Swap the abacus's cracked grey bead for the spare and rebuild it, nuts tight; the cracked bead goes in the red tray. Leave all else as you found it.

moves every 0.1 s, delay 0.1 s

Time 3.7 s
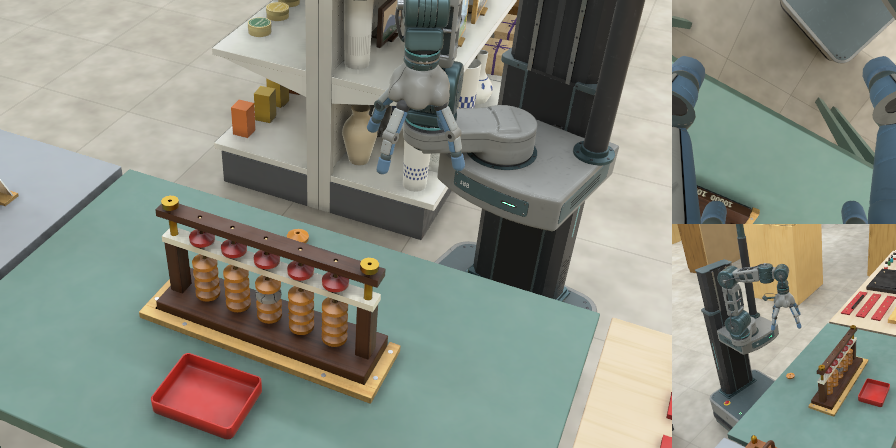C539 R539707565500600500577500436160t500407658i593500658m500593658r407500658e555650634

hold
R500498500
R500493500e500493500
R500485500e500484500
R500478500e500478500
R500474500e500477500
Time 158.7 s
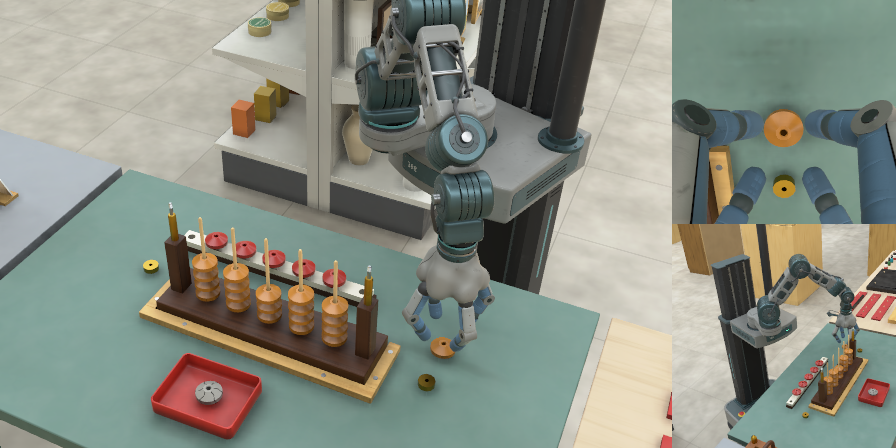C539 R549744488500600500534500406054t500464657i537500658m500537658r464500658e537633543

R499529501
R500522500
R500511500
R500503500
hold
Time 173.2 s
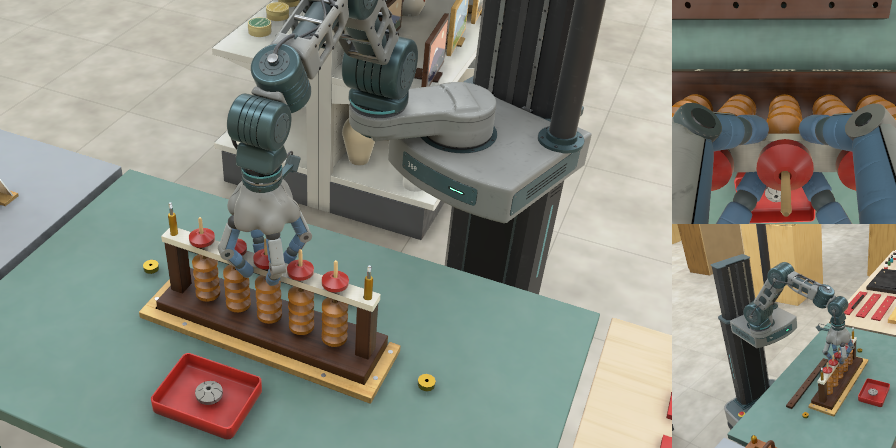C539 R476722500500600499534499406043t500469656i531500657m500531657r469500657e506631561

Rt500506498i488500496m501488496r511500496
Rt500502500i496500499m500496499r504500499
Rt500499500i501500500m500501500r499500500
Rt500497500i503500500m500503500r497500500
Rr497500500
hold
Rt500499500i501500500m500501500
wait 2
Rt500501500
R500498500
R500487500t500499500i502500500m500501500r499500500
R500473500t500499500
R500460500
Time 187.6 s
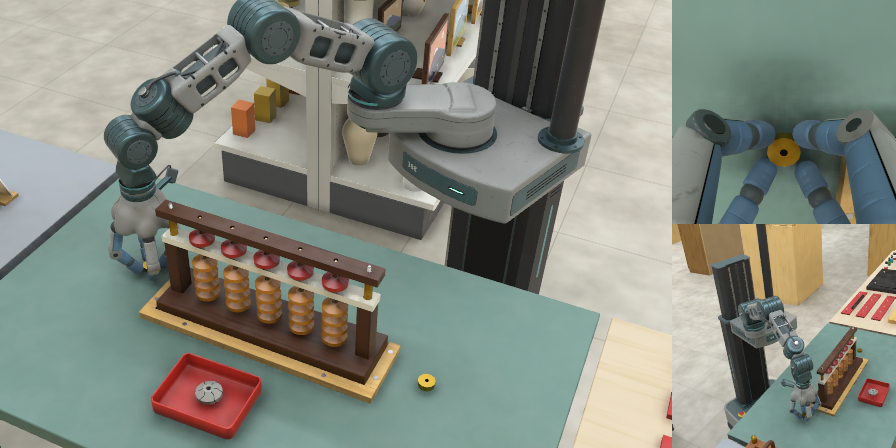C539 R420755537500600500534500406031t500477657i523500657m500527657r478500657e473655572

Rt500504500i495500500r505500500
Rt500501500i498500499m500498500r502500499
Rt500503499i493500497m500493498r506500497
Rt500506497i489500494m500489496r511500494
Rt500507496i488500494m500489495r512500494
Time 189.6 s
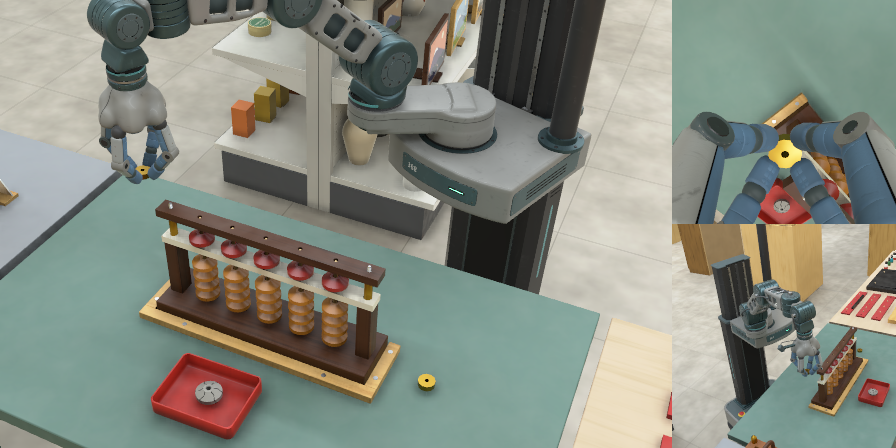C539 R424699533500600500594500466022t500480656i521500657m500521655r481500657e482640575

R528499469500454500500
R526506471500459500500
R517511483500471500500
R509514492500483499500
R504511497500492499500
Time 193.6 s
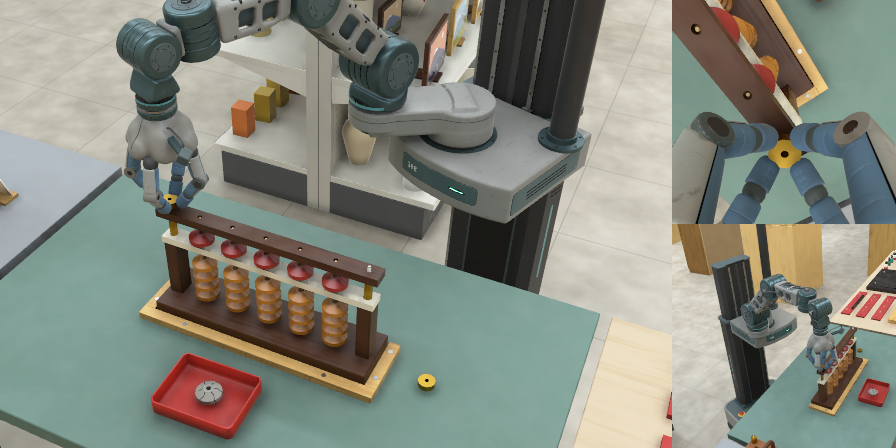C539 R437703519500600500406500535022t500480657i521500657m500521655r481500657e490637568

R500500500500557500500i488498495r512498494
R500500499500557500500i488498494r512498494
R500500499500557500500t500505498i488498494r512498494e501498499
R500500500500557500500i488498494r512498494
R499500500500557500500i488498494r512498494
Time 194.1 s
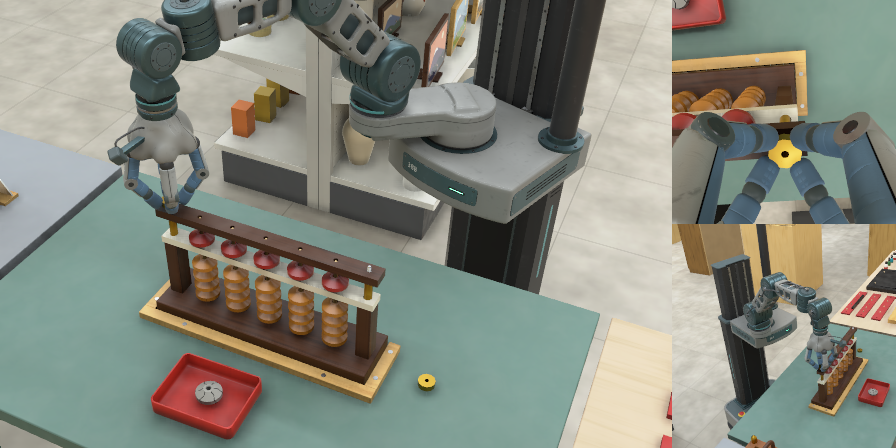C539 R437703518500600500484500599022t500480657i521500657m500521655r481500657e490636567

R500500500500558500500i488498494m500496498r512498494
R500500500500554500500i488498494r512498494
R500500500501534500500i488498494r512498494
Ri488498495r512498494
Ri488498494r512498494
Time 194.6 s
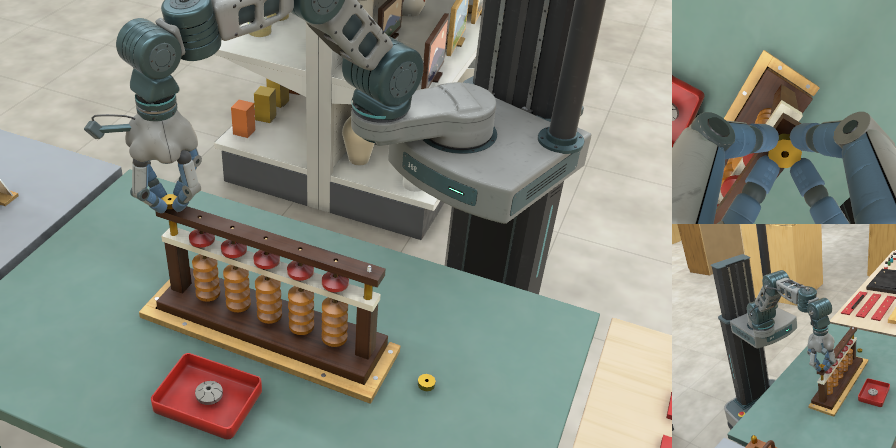C539 R437703518500600500562500579022t500480657i521500657m500521655r481500657e492634565

R500500500500500501500i488498494r512498494
Ri488498494r512498494
R500499500500500500500i488498494r512498494
Ri488498494r512498494
Ri488498494r512498494
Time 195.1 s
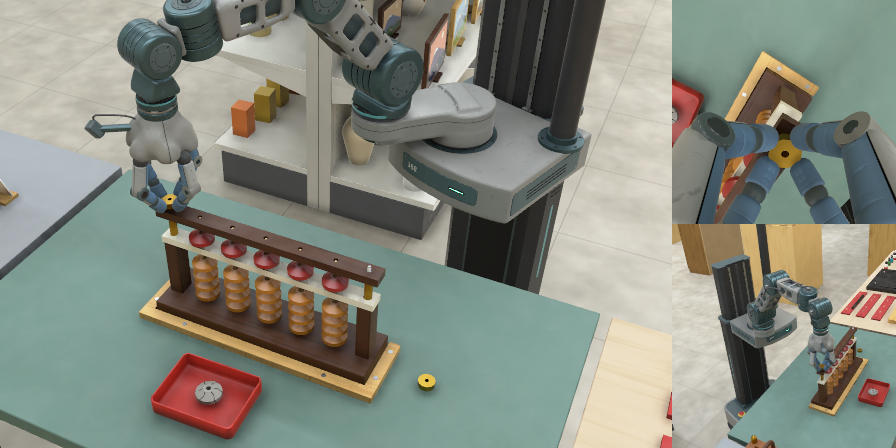C539 R437703518500600500562500579022t500480657i521500657m500521655r481500657e492634565

Ri488498494r512498494
Ri488498494r512498494
R500500500500499500500t500502499i494499497m500498499r506499497
R500500501500498500500t500499500i501500500m500499500r501500500
R500500501500496500500t500498500i502500500m500502500r498500500
R499500501500495500500t500496500i504500500m500504500r496500500
R499500500500483500500t500496500i504500500m500505500r496500500e497503504
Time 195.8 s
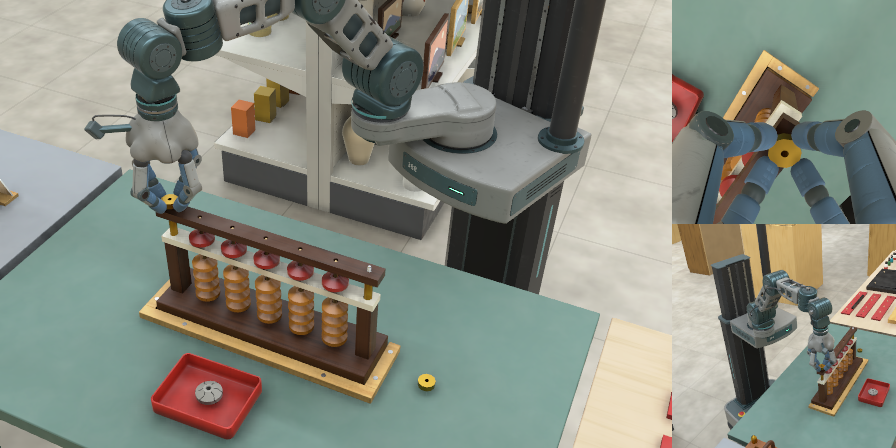C539 R437703518500600500558500581025t500478657i523500657m500522655r479500657e492634565

R500500500500462500500m500503500
R500500501500445500500t500497500m500500501r496500500
R500500500500440500500i502500500m500500501
R501500499500439500500r497500500
R500500500500439500500t500499500m500502501e496506504
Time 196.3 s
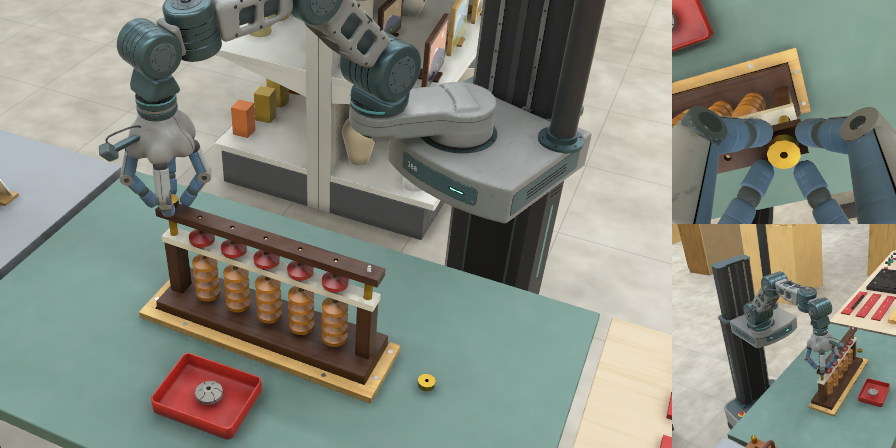C539 R437703518500600500481500598033t500474657i527500657m500525656r474500657e491635567

R500499500500439500500t500499501
R500500501500439500500r499500500
R500500500500439500500
R500500500500439500500
R500500500501440500500
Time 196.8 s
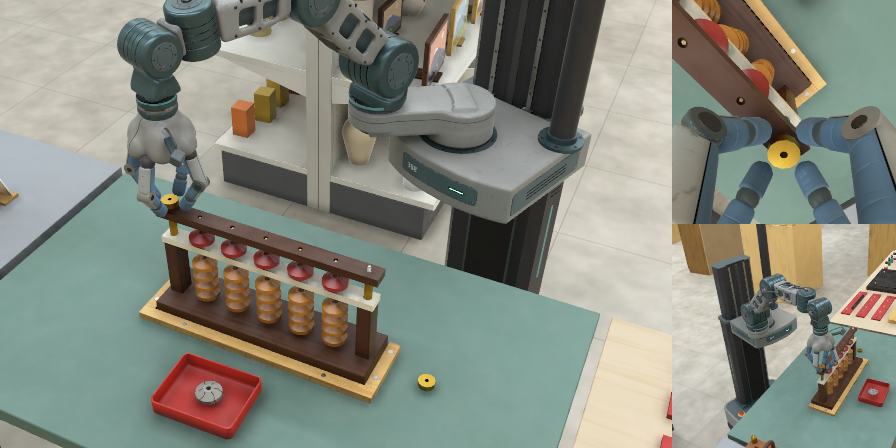C539 R437703518500600500407500536036t500472658i527500657m500527657r472500657e490637568

R500500500501440500500e498506501
R501500499500439500500
R499500501500439499500
R499500500500439500500
R500500499500439500500
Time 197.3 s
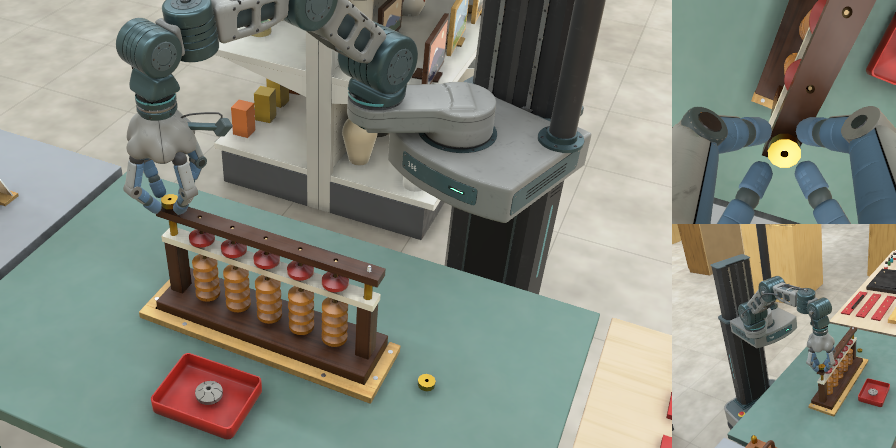C539 R437703519500600500434500425036t500472658i527500657m500527657r472500657e488639569

R501500500500439500500
R500500501500439500500
R500500500500439500500
R500499500500440500500
R500499500500440500500e498506501
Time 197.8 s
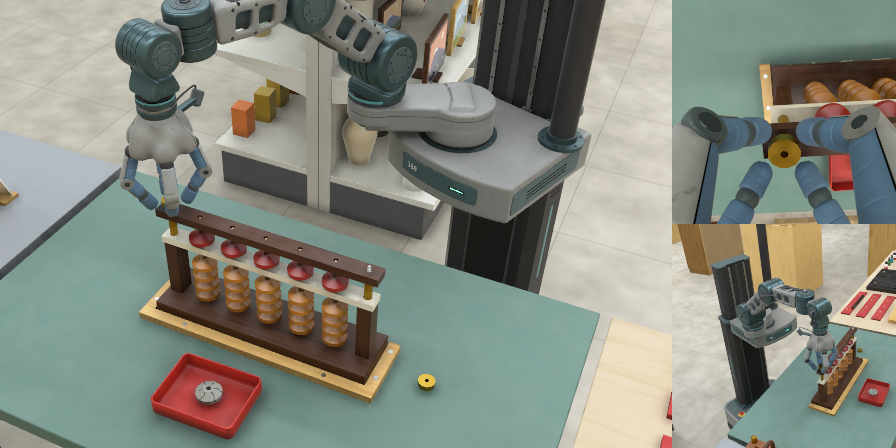C539 R437703518500600500539500408036t500472658i527500657m500527657r472500657e488641570

R500500500500439500500e498506501
R501500499500440500500
R500500500500443501500
R499500501500444501500
R499501501500442500500
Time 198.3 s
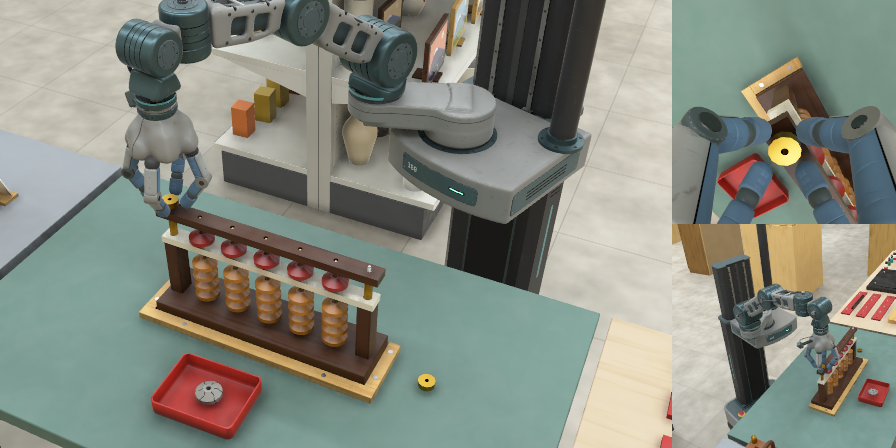C539 R437703518500600500600500491036t500472658i527500657m500527657r472500657e485647571

R501501499500449499500
R501501500500472499500
R500500501500492500500
hold
hold
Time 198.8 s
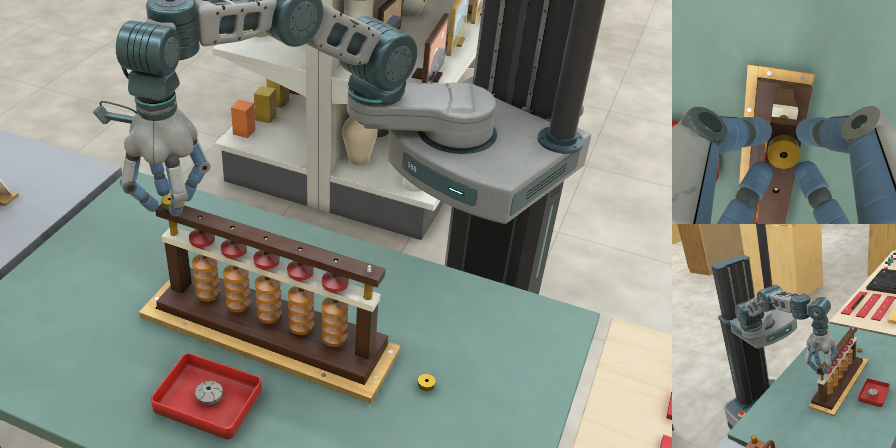C539 R437703519500600500588500547036t500472658i527500657m500527657r472500657e482647571

hold
Rt500505499i496500500m500496500r505500500
R500500500500501500500t500505499
R500500500500502500500t500505500
R500500500500503500500t500504500i496500500m500496500r505500500
R500499500500505500500t500504500i496500500m500496500r505500500
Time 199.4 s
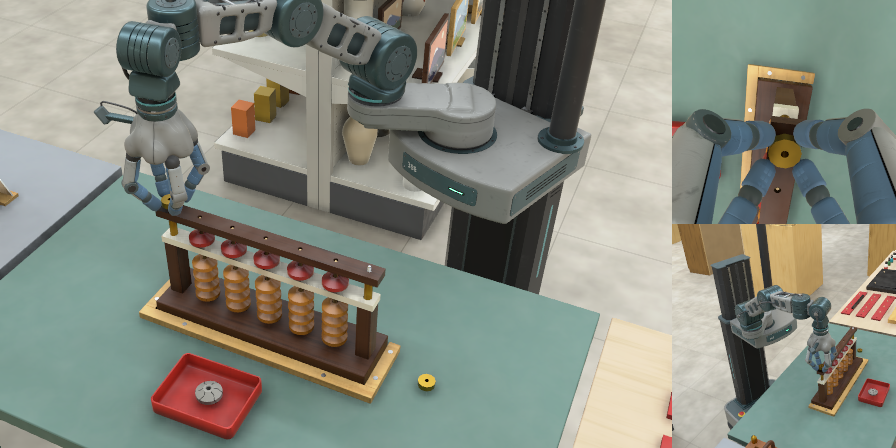C539 R437703518500600500589500545028t500477657i524500657m500524657r476500657e483647571

R500499500500509500500t500499500i496500500m500499500
R500500500500527500500t500502499i497500499m500497499r503500499
R500500500500548500500t500506497i491500495m500490495r509500495
R500500500500556500500t500511495i484500492m500484492r516500491
R500500500500556500500t500511495i483500492m500483492r517500491e513487497
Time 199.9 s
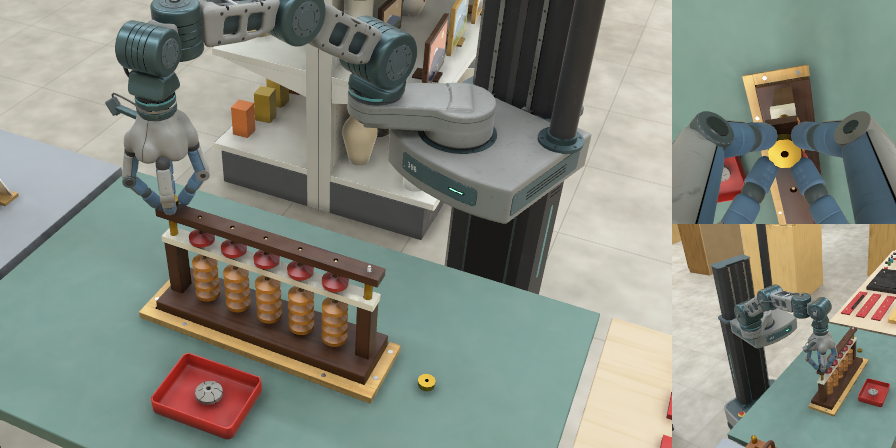C539 R437703518500600500600500506023t500479657i521500657m500521657r480500657e484647571

R500499500500557500500i484500492
R501499500500559500500e505491497
R500499500500560500500i485500492m500485492
R501499500500561500500e502496499
R500499499501561500500
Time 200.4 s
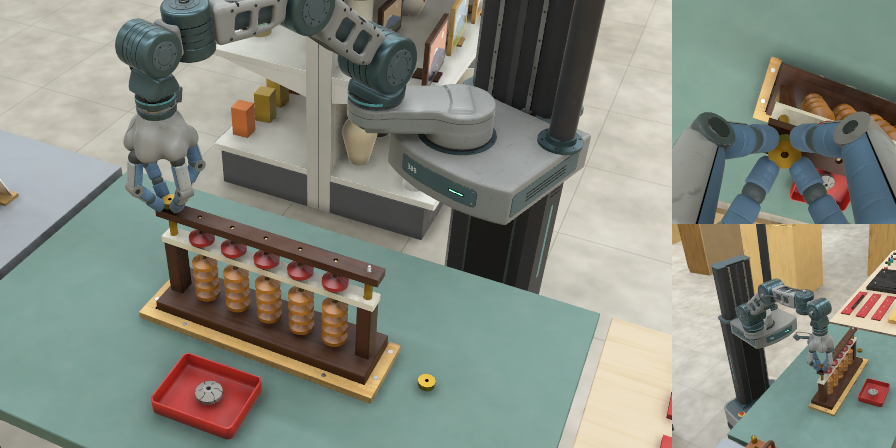C539 R437703519500600500554499416021t500481656i520500656m500520656r481500657e488642570

R500499500500560500500
R500499499500560500500
R500499499500560500500e501497500
R500499499500561500500
R500499500500561500500
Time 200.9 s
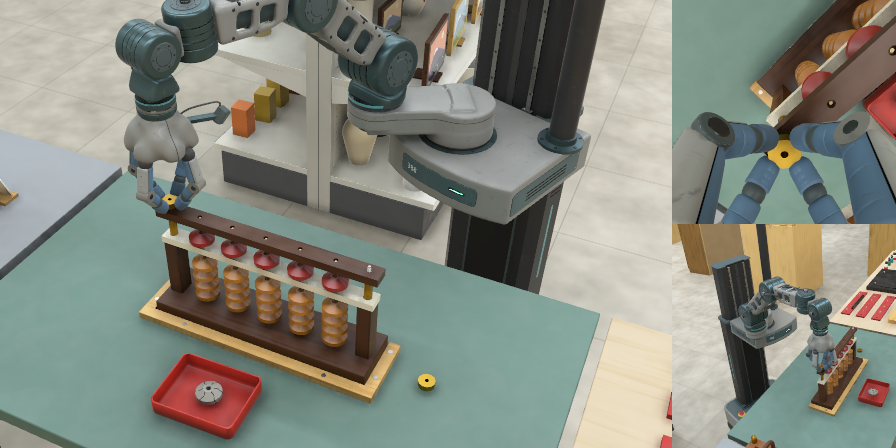C539 R437703519500600500448500415020t500481656i520500656m500520656r481500657e488640569

R500499499500561500500e500498499
R500499499500561500500
R500499500500561501500
R500499499500561501500
R500499500500561500500
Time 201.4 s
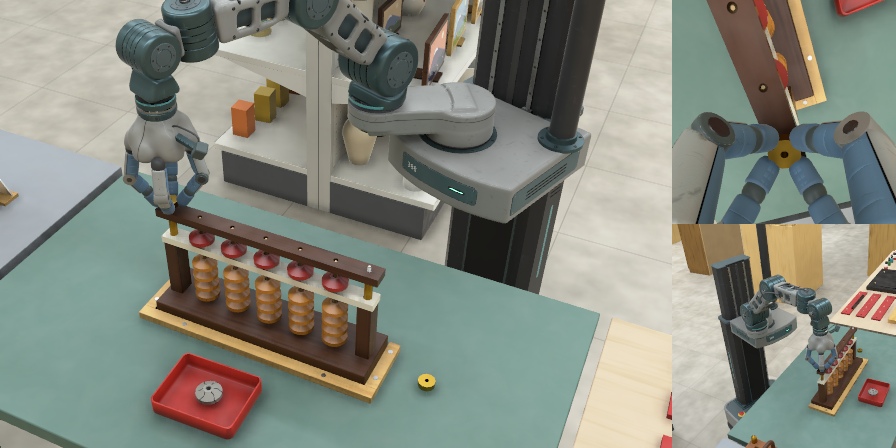C539 R437704519500600500400500509020t500481656i520500656m500520656r481500657e489638568

R499499500500560500500e500500500
R499499500500560500500
R500499500500561500500
R500499500500561500500
R500499500500561501500
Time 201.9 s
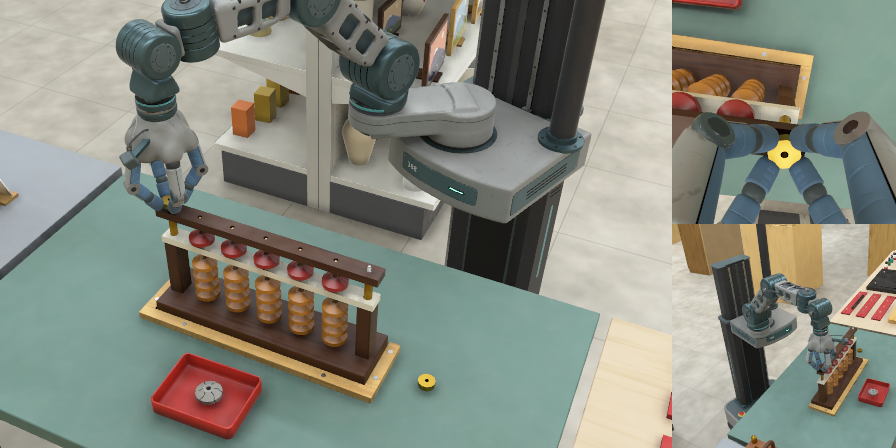C539 R437704518501600500464500593021t500481656i520500656m500520656r481500657e490636567

R500499500500561501500
R500499500500560500500
R500499500500541500500
R500499500500517500500
hold
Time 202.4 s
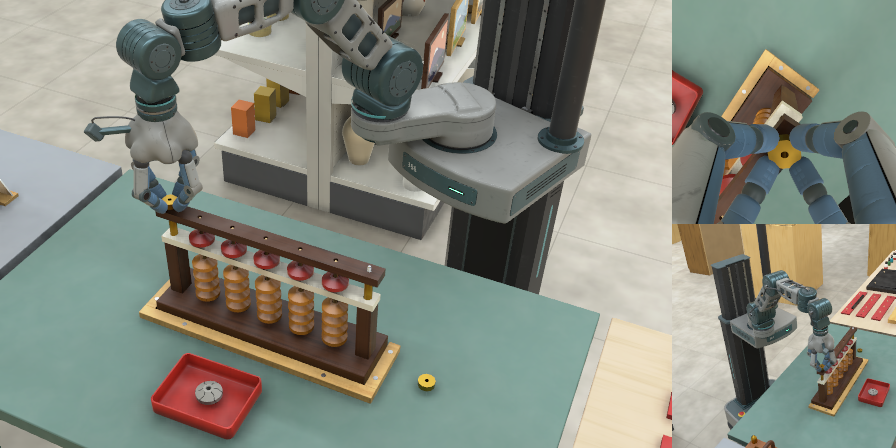C539 R437704518500600500560500580021t500481656i520500656m500520656r481500657e492634565

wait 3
R500498500
hold
R500498501
hold
hold
R500498501500499500500t500506497i491500496m500491496r510500496
R500498500500497500500t500501499i498500499m500498499r502500499
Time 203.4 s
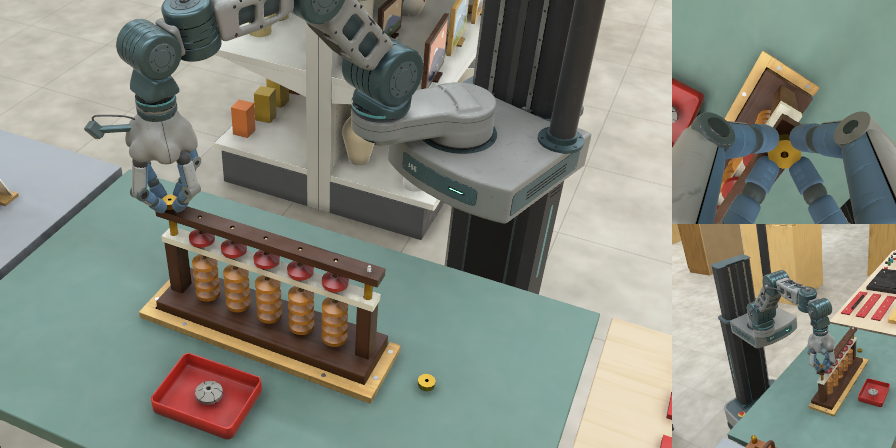C539 R437704518500600500562500579021t500481656i520500656m500520656r481500657e492634565

R500498500500495500500t500498500i502500500m500502500r498500500
R500498500500491500500t500496500i504500500m500504500r496500500
R500499501500472500500t500496500i504500500m500504500r496500500e497503504
R500500501500452500500
R500500501500442500500t500497500i503500500m500502500r497500500
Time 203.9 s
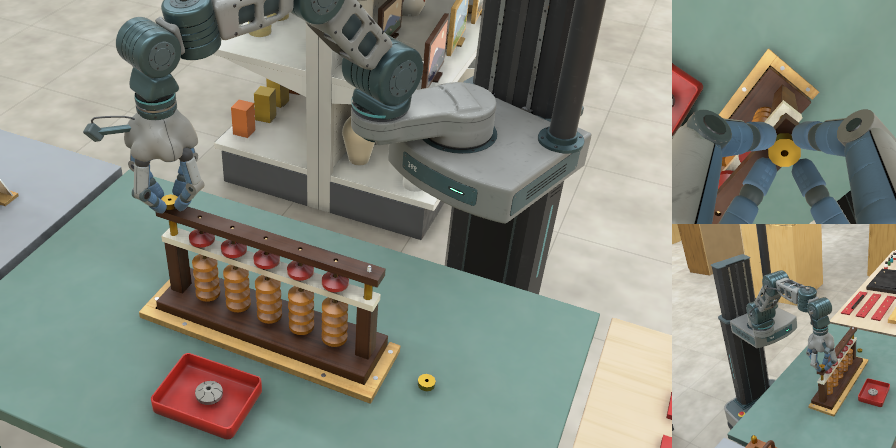C539 R437703518500600500544500590028t500477656i524500657m500524657r477500657e491635566

R501500500500440500500t500497501m500502500r497500500
R501500499500439500500i502500501
R499500500500439500500t500498501m500502501r498500500e496506504
R499500500500439500500
R500500501500439500500i501500500
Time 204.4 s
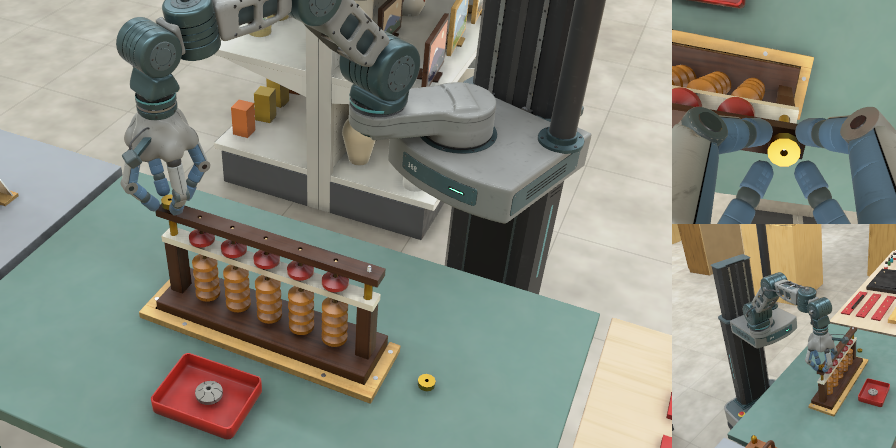C539 R437703518500600500441500580035t500473657i527500657m500527657r473500657e490636567

R501500500500439500500
R500500499500439500500
R499500500500439500500
R500500500500439500500e497506503
R501500500500440500500
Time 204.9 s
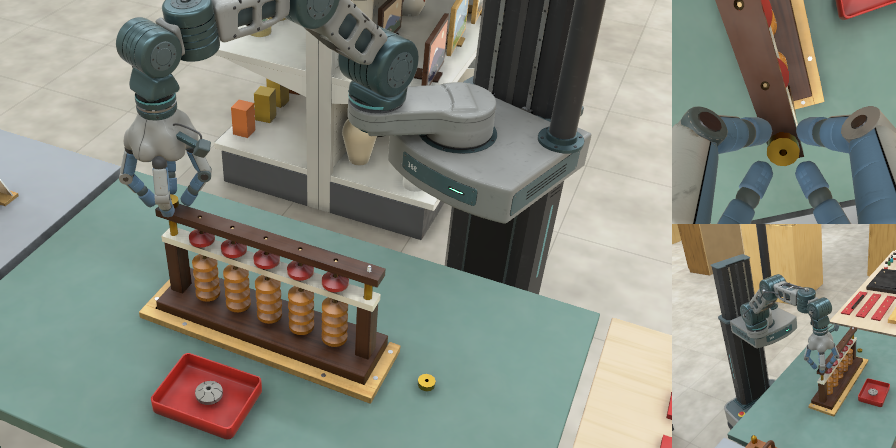C539 R437703518500600500402500482036t500473657i528500657m500528658r472500657e489638568

R500500501500440500500
R500500500500439500500
R500500500501439500500
R500500500501439500500
R500500500500439500500
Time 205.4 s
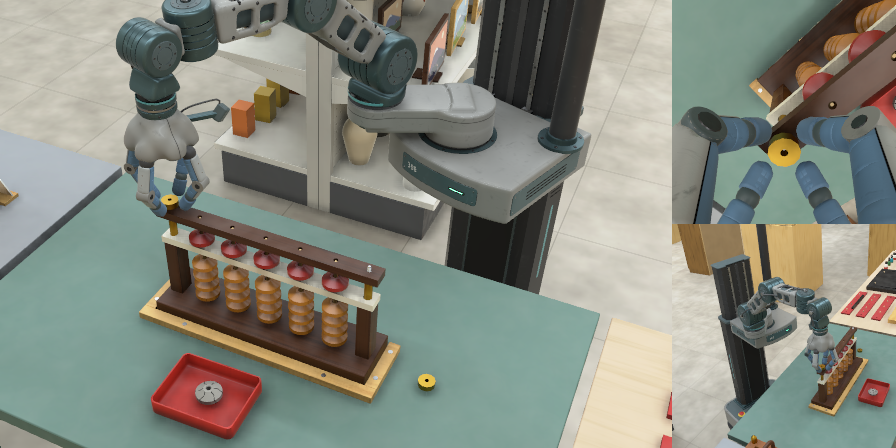C539 R437703519500600500473500404036t500473657i528500657m500528658r472500657e488641569

R500500500500439500500
R500500500500440500500
R501500499500439500500
R500500500500440500500
R500500500500442500500
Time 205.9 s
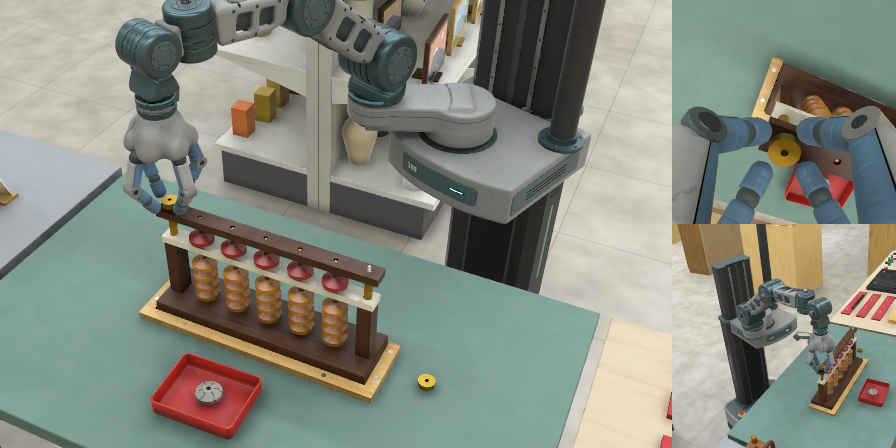C539 R437703518500600500574500433036t500473657i528500657m500528658r472500657e487642570

R500500500500443500500
R500500500500442500500
R500500501500443500500
R500501500499461500500
R500501500499483500500
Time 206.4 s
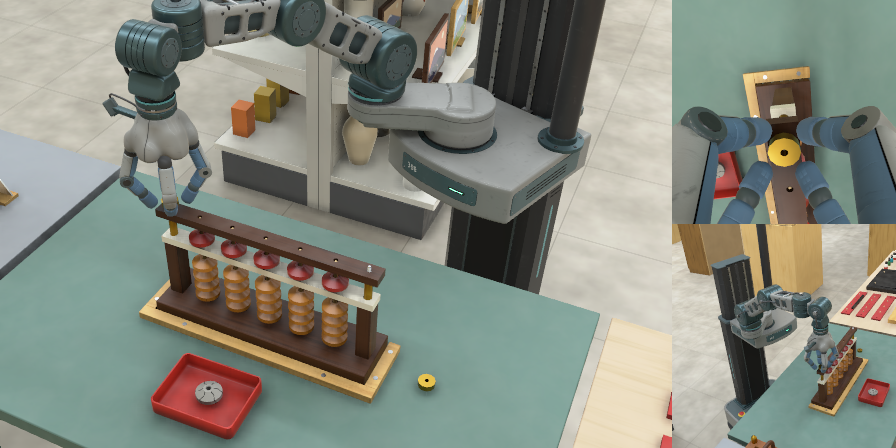C539 R437703518500600501594500533036t500473657i528500657m500528658r472500657e483647571

hold
hold
hold
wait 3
R500501500
hold
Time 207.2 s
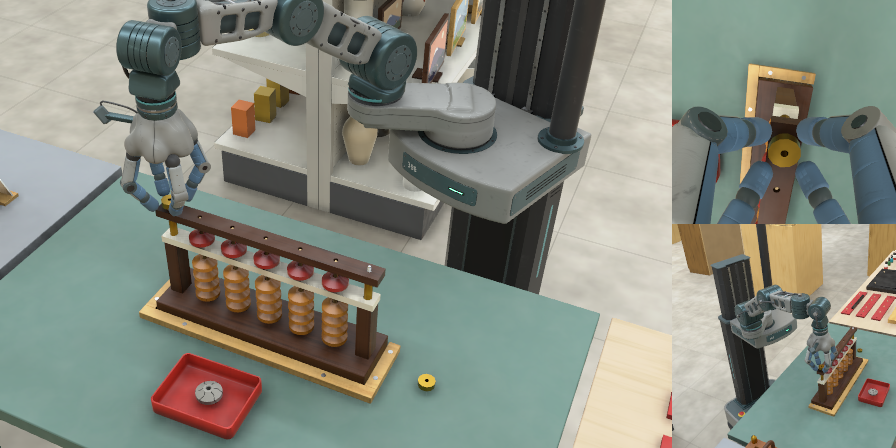C539 R437703518500600500588500547036t500473657i528500657m500528658r472500657e483647572

hold
hold
R500499500500501500500t500505500i495500500m500495500r504500500
hold
R500500500500502500500t500505500m500495500r504500500
R500500500500503500500t500505500i495500500m500495500r504500500
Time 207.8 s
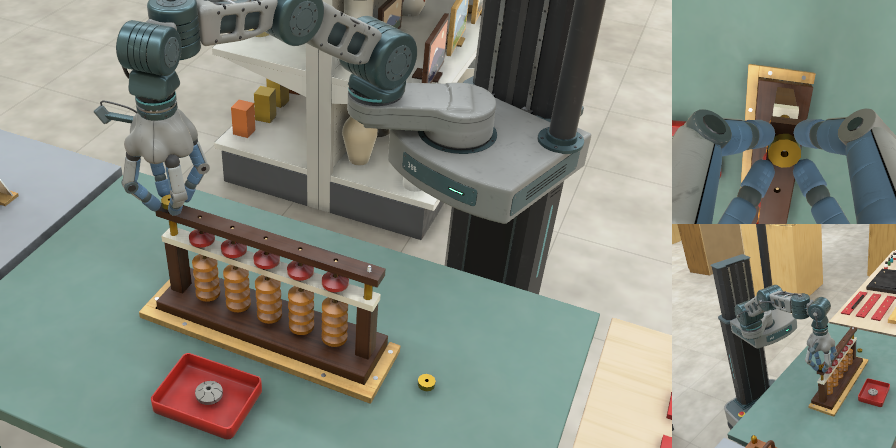C539 R437703518500600500589500546030t500476658i525500657m500525658r475500657e483647572

R500500500500504500500t500505500i495500500m500495500r504500500
R500500500500508500500t500501500m500499500r504500500
R500500500500528500500t500502499i498500499m500497498r501500499
R501501500500548500500t500506497i492500496m500490495r508500496e510498499
R501500500500556500500t500510495i486500493m500483492r514500493e514488493
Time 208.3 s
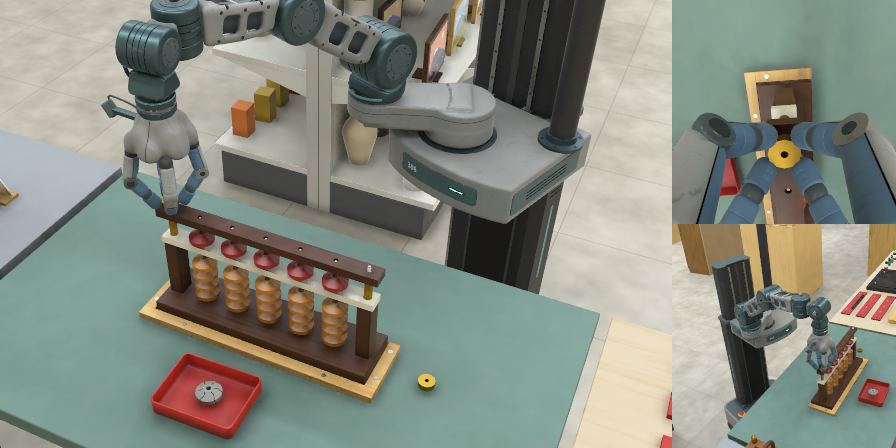C539 R437703519500600500599500517024t500480658i521500658m500522658r478500657e483647572

R501499500501556500500t500512494i483500491m500480490r517500491e511486493
R500499499501557500500m500482491
R500499500500559500500r516500492e502493498
R500499500499561501500
R500499499500561500500
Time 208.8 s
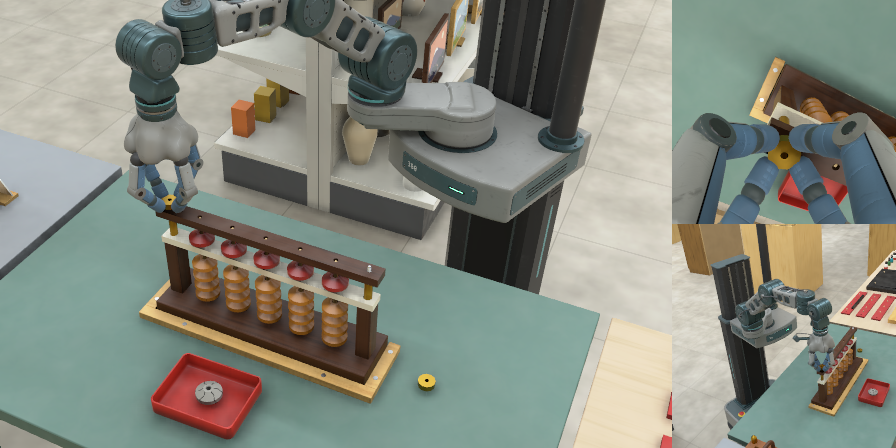C539 R437704519500600500563500422020t500481657i519500657m500520657r480500656e487642570

R500498499500560500500
R500499499500561500500
R500499500500561500500e500499500
R499499500500561500500
R499499500500561500500
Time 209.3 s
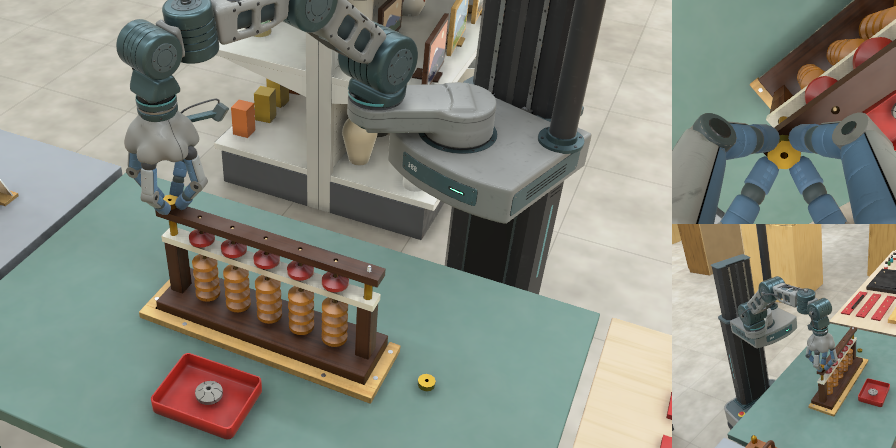C539 R437704519500600500458500409020t500481657i519500657m500520657r480500656e488640569

R499499500500561500500
R499498500500561500500e500498499
R499499500500561500500
R499499500500561501500
R499498500500561501500
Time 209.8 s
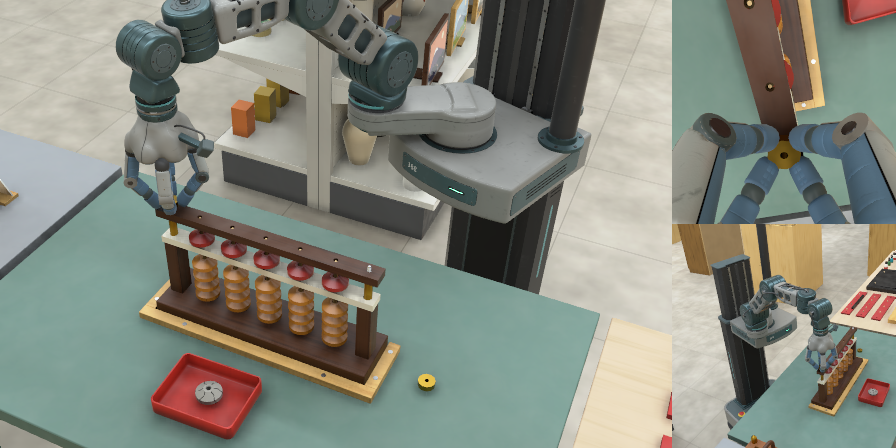C539 R437704518500600500400500498020t500481657i519500657m500520657r480500656e489638568

R499498500500561500500
R499499501500561500500
R500499501500560500500e501497500
R500498501500561501500
R500498501500561501500
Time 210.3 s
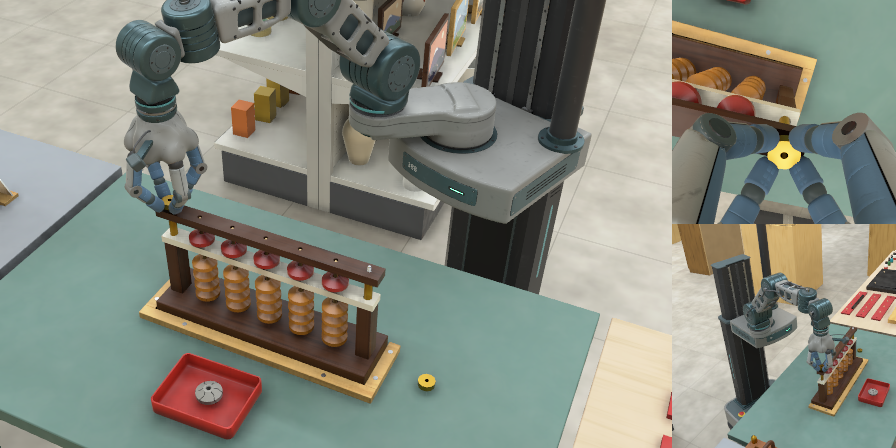C539 R437704518500600500454500589020t500481657i519500657m500520657r480500656e490636567

R500499501500561500500
R500499501499561500500
R500498501500559500500
R500498500500541500500e501500499
R500499500500518500500
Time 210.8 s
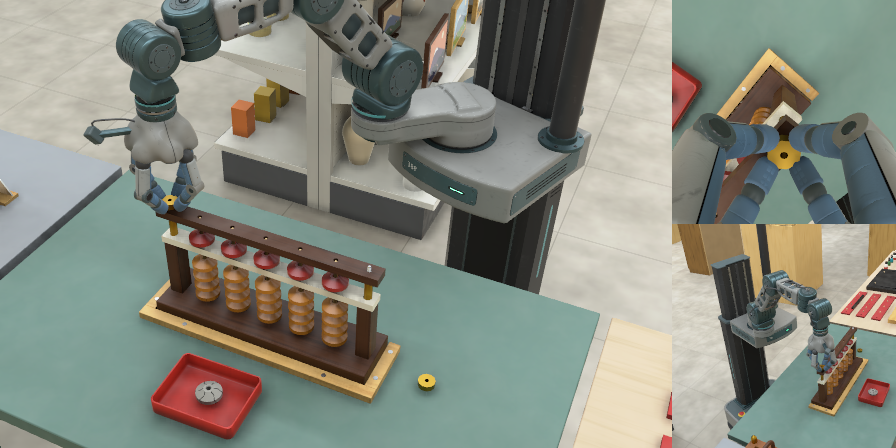C539 R437704518500600500549500587020t500481657i519500657m500520657r480500656e492634565

Rt500510496i486500493m500484493r514500493
Rt500508496i489500494m500487494r512500494
Rt500507497i489500495m500488495r511500495
hold
R501498500
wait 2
R501498500500498500500t500505498i493500497m500492497r507500497
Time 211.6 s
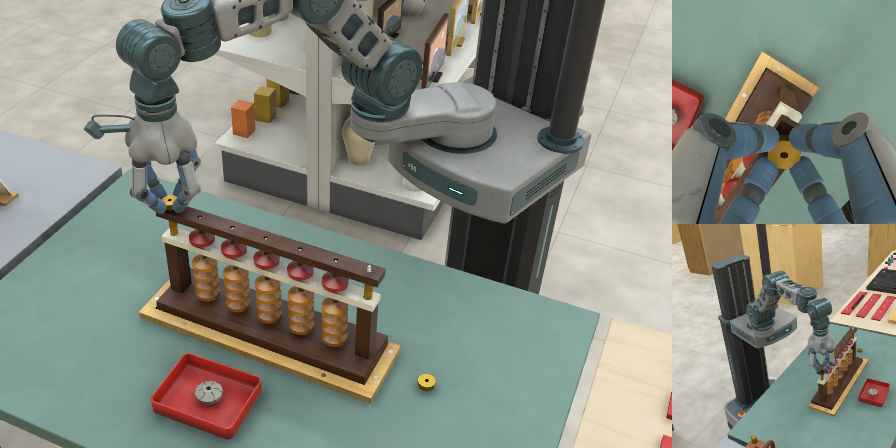C539 R437704518500600500562500578021t500481657i520500657m500521657r480500657e492634566

R501498500500496500500t500501500i499500500m500499500r501500500
R501498500500495500500t500498500i502500500m500502500r498500500
R500498501500491500500t500496500i504500500m500504500r496500500
R500499501500472500500t500493499i506500499m500506499r493500499
R500500500500452500500t500493500i506500500r493500500
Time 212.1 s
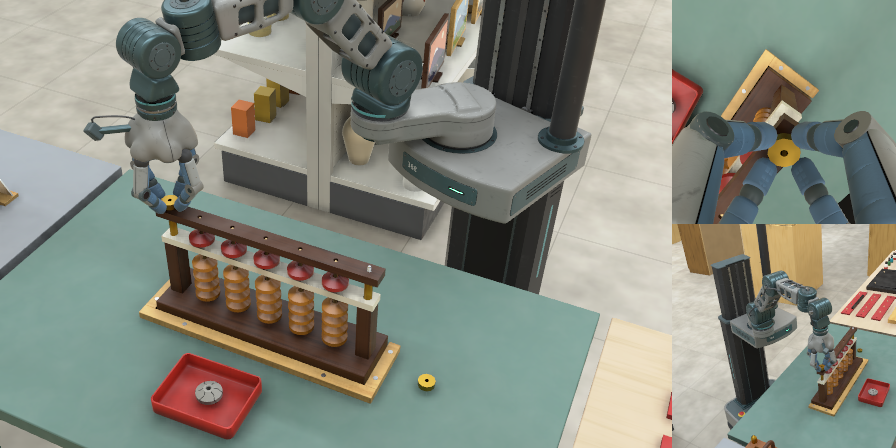C539 R437703519500600500551500586027t500478657i523500657m500523658r477500657e492634566

R500500500500442500500t500496500r497500501
R500500500500439500500r499500501
R500500501500439500500
R500500500500439500500e496506505
R500500500500439500500
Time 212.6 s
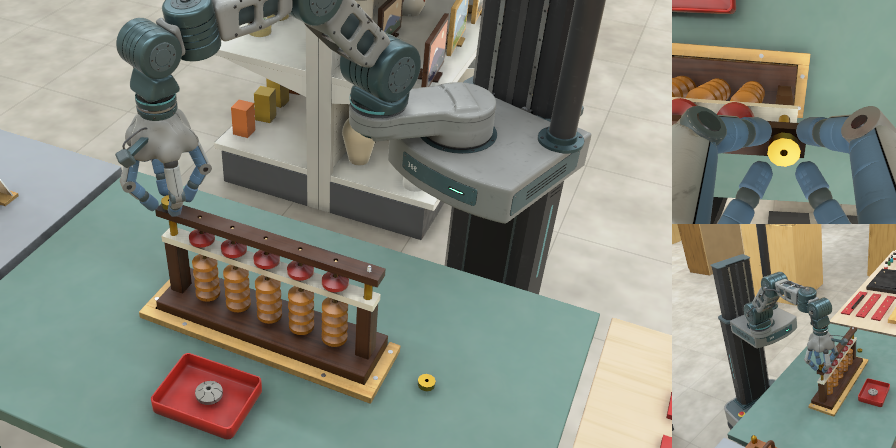C539 R437703519500600500450500586036t500472657i528500657m500528657r472500657e491635567

R500500500500439500500
R500500500500439500500
R500500499500439500500
R500500501500440500500
R500500500500440500500e497506503
